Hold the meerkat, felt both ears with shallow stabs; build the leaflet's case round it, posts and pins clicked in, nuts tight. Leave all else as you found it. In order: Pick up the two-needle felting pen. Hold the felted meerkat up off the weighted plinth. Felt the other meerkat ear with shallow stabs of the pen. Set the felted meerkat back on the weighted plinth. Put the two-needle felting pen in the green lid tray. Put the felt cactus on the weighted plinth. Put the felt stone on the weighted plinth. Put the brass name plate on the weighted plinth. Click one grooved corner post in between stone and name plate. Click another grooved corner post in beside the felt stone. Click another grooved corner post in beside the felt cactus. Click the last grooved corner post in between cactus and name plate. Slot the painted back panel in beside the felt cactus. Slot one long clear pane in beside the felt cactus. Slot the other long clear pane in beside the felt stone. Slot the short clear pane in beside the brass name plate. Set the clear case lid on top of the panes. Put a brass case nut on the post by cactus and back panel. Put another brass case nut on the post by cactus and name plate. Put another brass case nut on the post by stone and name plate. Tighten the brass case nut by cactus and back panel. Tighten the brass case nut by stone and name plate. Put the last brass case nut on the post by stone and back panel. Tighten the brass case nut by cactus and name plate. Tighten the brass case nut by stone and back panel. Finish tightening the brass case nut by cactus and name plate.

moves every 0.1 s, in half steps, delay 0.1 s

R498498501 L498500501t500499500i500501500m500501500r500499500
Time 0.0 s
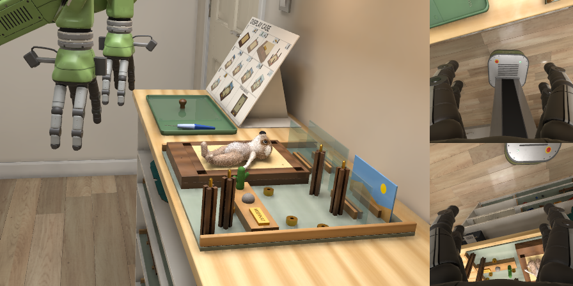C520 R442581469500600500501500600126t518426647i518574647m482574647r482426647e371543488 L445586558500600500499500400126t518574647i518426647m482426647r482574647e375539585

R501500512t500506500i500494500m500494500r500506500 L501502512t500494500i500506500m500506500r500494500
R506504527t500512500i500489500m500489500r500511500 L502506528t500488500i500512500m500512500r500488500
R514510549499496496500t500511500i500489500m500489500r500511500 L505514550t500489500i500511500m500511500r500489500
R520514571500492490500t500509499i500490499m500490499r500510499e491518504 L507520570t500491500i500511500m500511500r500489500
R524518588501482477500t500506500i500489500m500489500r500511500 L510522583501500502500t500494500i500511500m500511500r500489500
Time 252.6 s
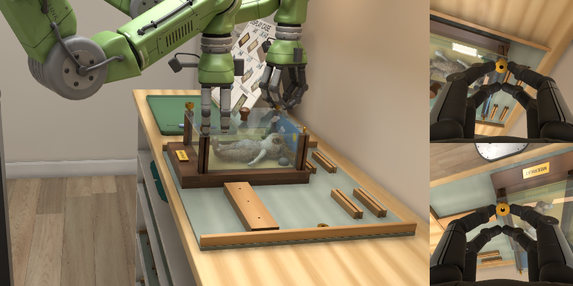C520 R505581487505600499509500600016t518487646i518519646m482508644r482493644e444545442 L544581537502600495592500539015t519515647i518484646m482494643r482507643e466532538

R485500486499616498500e494484495 L481498501500610500500i500508497r500501501
R482500488499616498500t500505498e493482493 L482498505500608500500t500493498i500507498m500499501r500501501
R480500492500618500500i500492498e494484495 L481500508500610500500m500499501r500501501
R479500497502616499500e498500497 L485500510500610500500i500507498m500499501r500502501
R479500502500610500500t500506498e500508500 L487500513500610500500t500494498i500506498m500498501r500503501
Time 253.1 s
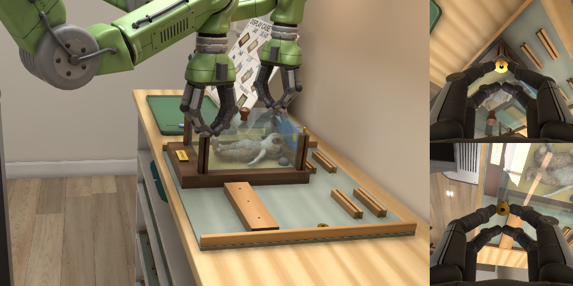C520 R501581484502600495593500536016t518487646i518519646m482508644r482493644e442541440 L539581537497600496580500440016t519516647i518484646m482492644r482508644e464528538

R487500502500572500500 L489498515500608500500t500495498i500504499m500497501r500503501
Ri500491498 L492500517500610500500t500496498m500496501r500504501
R497500499500504500500 L497500517500610500500i500503499
L501498516500604500500i500504498r500501500
R498500501i500491498 L501498509500568500500t499493498i500508497m500504499r500496499
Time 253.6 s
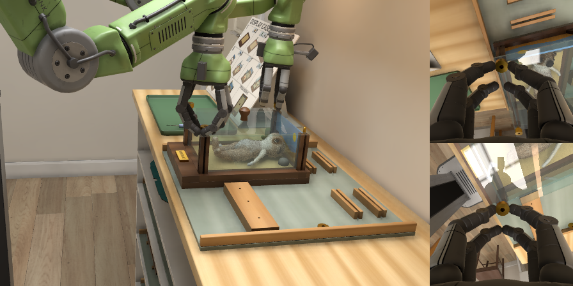C520 R498581484500600495599500483016t518487647i518518647m482508644r482493644e442542440 L537581542495600500488500401016t519516647i518483647m482488645r482513645e463524539

L499500503t499489496i500514495m500509496r500491496
Rt500507498 L498498501500504500500t500488495i500516494m500510495r500490495
L498498501t500490496i500514495m500505498r500495498
Lt500492497i500512496m500501500r500499500
Rt501505498i500492498m500501500r500499500 Lt500493498i500509497
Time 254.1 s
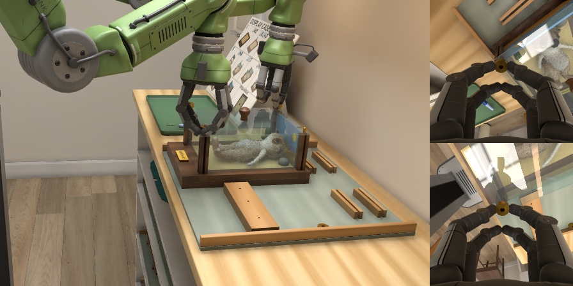C520 R498581484499600495599500483016t518487647i518518647m482508644r482493644e442542440 L538581543495600502459500409015t519515647i518484646m482494643r482507643e464522539

R498498501500502500500t501498498i500499498m500508501r500491501 L498498501500502500500t500497499i500503499m500501500r500499500
R501494502500504500500t501496498i500500498m500510502r500489502 L498496501t500500499i500499500m500500499r500500499
R501492502500504500500t500495498i500501498m500510502r500489502 L498496501500504500500t500501500i500499500m500499500r500501500
R501494502500498500500t500496499i500502499m500507502r500493502 L497496499500498500500t500501500i500498500m500498500r500502500
R504496499500460500500t500497500i500505500r500495501 L495496493500458500500t500502500i500498500m500497500r500502500
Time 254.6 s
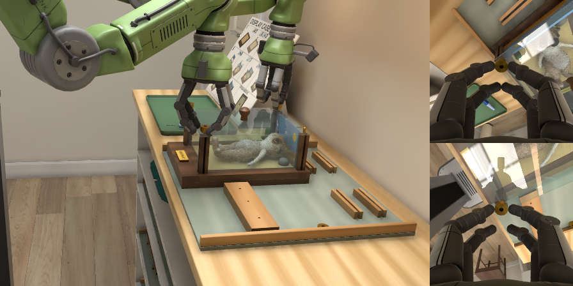C520 R499581484499600495598500481021t519482645i518519645m482518645r482482645e442541441 L538581543495600502457499410019t519517647i518482647m482493643r482508643e464522539

R509496499500416500500t500497502i500504502m500503501 L494496487502414499500t500505499i500495499m500494500r500506500
R513496501500394500500i500501501 L496496483502394499500i500497500m500491502r500509502
R513498505500390500500i500499501 L498498482500390500500m500491503r500509503
R513498508499390498500 L504498485500388500500m500493502r500507502
R511498512499390498500 L508498487500388500500m500495501r500504501
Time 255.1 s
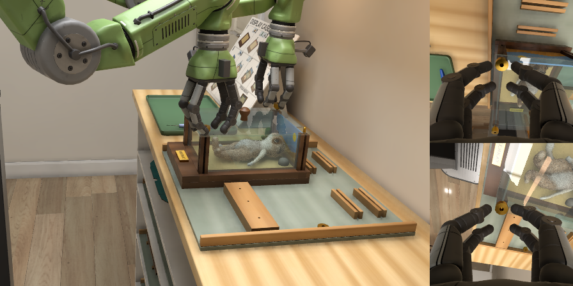C520 R502580485503600496580500560028t519478647i518522646m482521647r482479646e443539441 L537580539495600498540500408028t518522646i518478646m482483645r482518645e464525538

R507498514500390500500e500482500 L509498489500388500500m500497501r500503501
R503500515500390500500e499482498 L510498490500388500500m500498501
R500498514500390500500e499484498 L512498492500388500500
R496498515500392500500e500484500 L514498495500388500500
R493498515500392500500 L514498500500388500500
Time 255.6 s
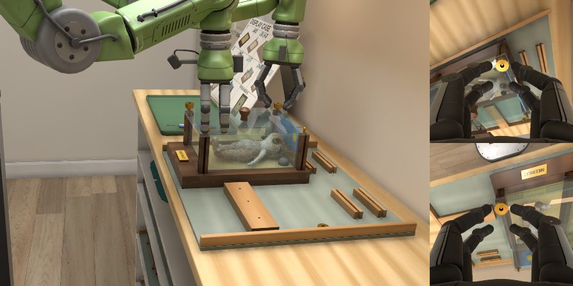C520 R504580489505600500487500599027t519478647i518522647m482521647r482479646e443535441 L541580537499600495600501491028t518522646i518478647m482479647r482521647e466530538

R490500514500390500500 L515498504502390499500
R489500512500390500500 L513498508502388499500
R485500510500390500500 L510500510500388500500
R483498507500390500500 L507498514500388500500
R482498505500390500500 L506498515500388500500
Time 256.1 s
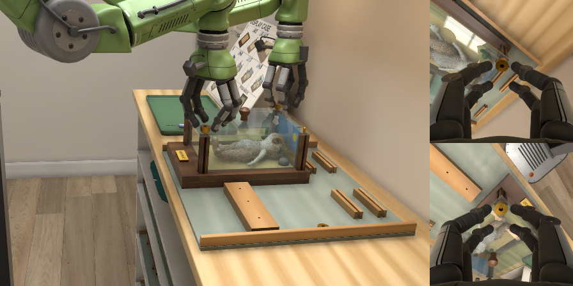C520 R501580492502600504408500538027t519478647i518522647m482521647r482479646e442531440 L545580539504600497556500583028t518522646i518478647m482479647r482521647e467533538

R481498501500390500500 L503498515500388500500
R483498497500390500500e498498497 L499500516500388500500e503502501
R483500492500390500500e498500497 L494498516502388499500
R484500491500390500500e496500498 L491500516500388500500e500502500
R485500489500390500500 L489498512500388500500e501504502
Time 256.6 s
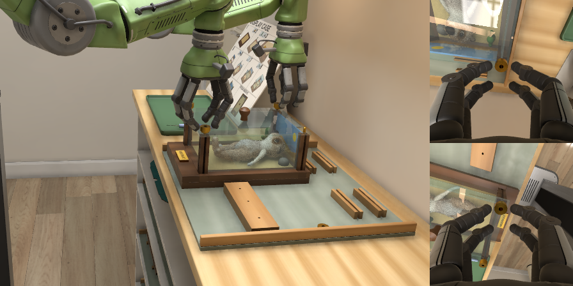C520 R497580492497600504421500439027t519478647i518522647m482521647r482479646e441528439 L546580543505600502455500589028t518522646i518478647m482479647r482521647e468535539

R488500486500390500500e499502498 L485498510500390500500e501502502
R493498483500390500500 L484498509500390500500
R496498483500390500500e500500500 L483498507500388500500e501500502
R499502484500390500500 L482500502500388500500
R504502485500390500500e500502500 L482504498500388500500e500502500
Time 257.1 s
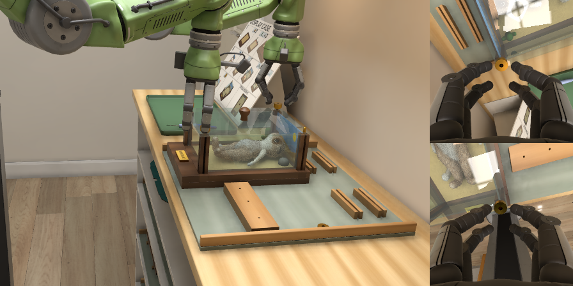C520 R495580488495600500513500401027t519478647i518522647m482521647r482479646e440528438 L542580546500600505400500504028t518522646i518478647m482479647r482521647e467536539

R507502485499390498500 L481504494500388500500
R508504487499394498500 L483502490500394500500
R504502492500430500500 L490502492500432500500
L496500498500474500500
Re505510504 Le504506499
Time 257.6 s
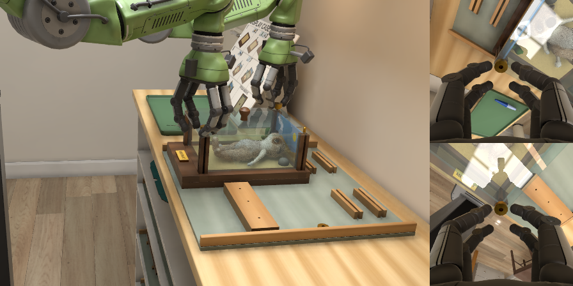C520 R497581485497600496582500443027t519478647i518522647m482521647r482479646e440525438 L539581544496600503430500428028t518522646i518478647m482479647r482521647e466538539

R498500501
hold
Rt499503500i500498500m500498500r500501500 Lt500498500i500502500m500502500r500498500
R497500499498504501500t499506500i500495500m500495500r500504500 L498498501501506502500t500496500i500505500m500505500r500495500
R496500501498508501500i500495500m500495500 L498498501501510502500t500496500m500505500
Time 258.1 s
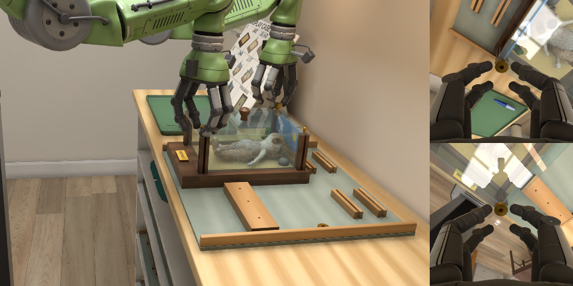C520 R497581485497600496582500442025t518480647i518521647m482521647r482479646e440526438 L539581544496600503430500428026t518521646i518479647m482480647r482520647e466539539

R496498501500512500500t500505500i500495500m500495500r500504500 L498498501500512500500t500496500i500505500m500505500r500495500
R496498501500518500500i500496500m500496500r500504500 L498500501500516500500t500496500i500504500m500504500
R492500506500552500500t500504498i500494498m500495498r500504499 L503500505500548500500t500490496i500515494m500515494r500485494
R490500510499592498500t500513494i500482492m500483492r500516493 L509498506500586500500t500479489i500531483m500530483r500470483
R490500514499610498500t500518491i500474487m500477488r500523489 L513498505499606498500t500476487i500536478m500532480r500468480
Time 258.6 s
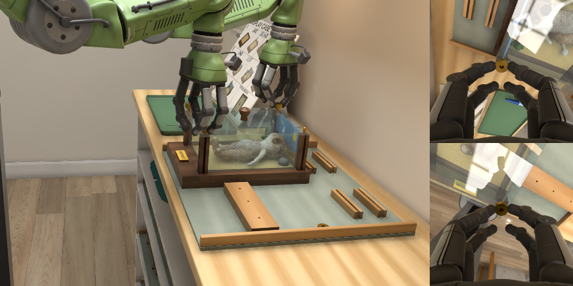C520 R496581486496600497559500419016t518485647i518516647m482512646r482486646e440527439 L540581545497600505412499453015t519515646i518485646m482493644r482507644e467538539

R492498517500616500500t500516492i500477489m500484492r500516492 L514498503499610498500t500480490i500531483m500521488r500479488
R497498517502616499500t500516493i500478490m500489495r500511495 L513496498500610500500i500531484
R501498516502616499500t500515494i500479491m500490496r500509496 L514496495500610500500t500481491i500529485m500519490r500481490
R505498514500616500500i500480491m500491496 L512496492500608500500i500529486
R507498514500616500500t501514495i500480492r500508497 L509498489500608500500t500482492i500528487m500518491r500482491
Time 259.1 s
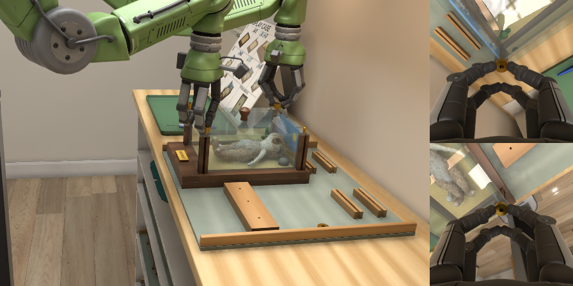C520 R496581491495600503446500416014t518485646i518515646m482505642r482493643e442536440 L545581545503600504421499561013t519514645i518485646m482495642r482505642e468536539

R510498510499616498500t501513495i500482493m500493497r500507497 L507498485500610500500t499483493i500527487m500517491r500483491
R512498507499616498500i500483494m500495498r500506498 L504498485500610500500t499484493i500525488m500515492r500485492
R515500504500616500500t500511496i500486495m500497499r500504499 L501498484500608500500t500485494i500524489m500514493r500486493
R514500500500616500500t500509497i500488496m500499500r500502500 L498498482498610501500t500487494i500522490m500512494r500488494
R514498495500616500500t500508497i500490496m500501500r500499500 L493498483498610501500t500488495i500520491m500510495r500490495
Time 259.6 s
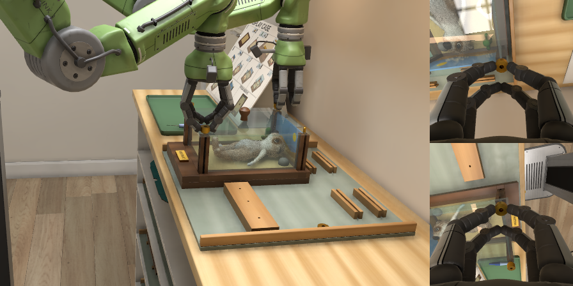C520 R500581493500600505400500500014t518485647i518515647m482505643r482493643e444542442 L547581541505600501502499600014t518515646i518485646m482495643r482505643e468534539

R513500494500616500500t500506498i500492497m500502501r500498501 L490498485499610498500t500488495i500519492m500509496r500491496
R512500489500616500500t500505498i500494498m500503501r500497501e505508504 L488498486499610498500t500489495i500518492
R508500487500616500500i500495498m500503501r500497501e501498502 L485498489500610500500t500489496i500517493m500508496r500492496e499494498
R506500484500618500500m500503501r500497501e501498502 L483498492500610500500
R503498483499616498500i500493498m500501501r500499500e500496500 L482498495500610500500t500489496
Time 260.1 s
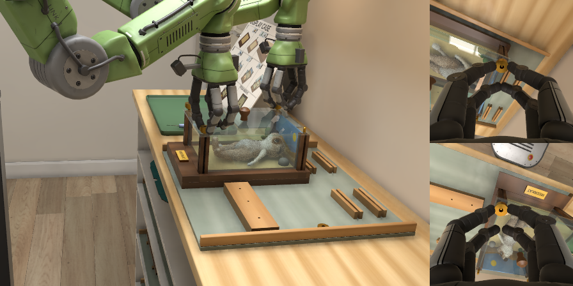C520 R504581490504600502455500589015t518485647i518516647m482509644r482489645e445545443 L544581537502600495588500548014t519515646i518485646m482494643r482506643e467532538

R499498484499616498500t501508497i500490496m500497499r500503498e496490498 L482498498500610500500i500516494m500507497r500493497
R493500483500616500500t501509497i500488496m500495498r500505498e495488496 L481498501500610500500t500490496i500515494
R491500484500616500500e495488496 L482498505500608500500m500506497r500494497
R488498486500616500500t500508497e495486496 L482498510500608500500t500491497i500514495m500505498r500495498
R485498489500616500500t500507497i500489496m500499500r500501500e494484495 L486498512500610500500
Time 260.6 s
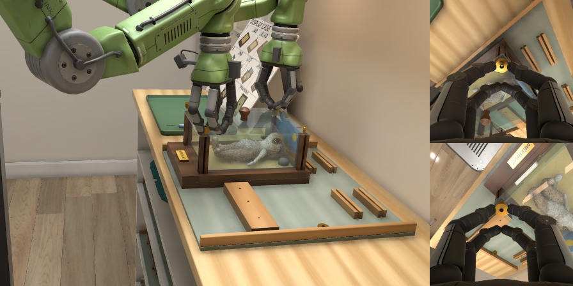C520 R503581486504600496560501580015t519485647i518516647m482506643r482492643e444543442 L540581537497600496586500449014t519515646i518485646m482494643r482506643e465529538

R482500491499616498500i500491496m500501500r500499500e494490495 L487498513500610500500i500513495
R481500496499616498500t500506498i500492497r500498501e498504497 L491498516500610500500t500492497m500504498r500496498
R483498500500612500500t500505499m500502501e500510500 L494500516500610500500t500493497i500511496m500503499r500497499
R488498501500572500500t500506498i500489497m500499500r500501500 L497498517500610500500i500510496m500502499r500498499
R496498501500526500500t500507497i500489496 L501498516500604500500t500494497
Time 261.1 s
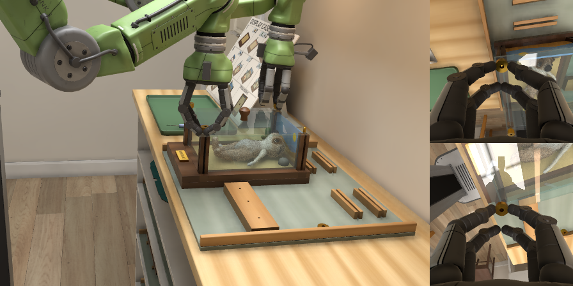C520 R499581484499600494599500486015t518485647i518516647m482508644r482491644e443542441 L537581542495600501489500401015t519516646i518485646m482494644r482506644e464524539

Rt500506497i500491497m500499500r500500499 L501500509500568500500t500493497
Rt500505498i500493498m500502501r500498501 L499498503500526500500t500492497i500512495m500504498r500496498
Rm500503501r500497501 Lt500489496i500515494m500508497r500492497
Rt500506498i500491497m500500499r500500501 Lt500488496i500517493m500509496r500491496
R497500499r500501500 Lm500509496r500491496
Rt500507497r500502499 Lm500508496r500492496
